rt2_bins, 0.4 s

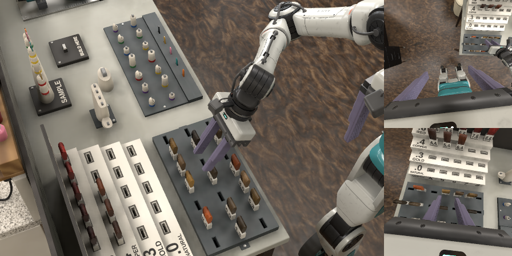R 445 -354 901, 45 -9 -89, -18 -98 0, 43. L 372 12 1297, 0 0 -100, 0 -100 0, 128. Camera 869 206 1991, -33 -48 -81, -83 56 1

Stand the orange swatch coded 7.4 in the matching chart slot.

0 76 144 122 129 135 128 170 128 128 128 128 128 128 0
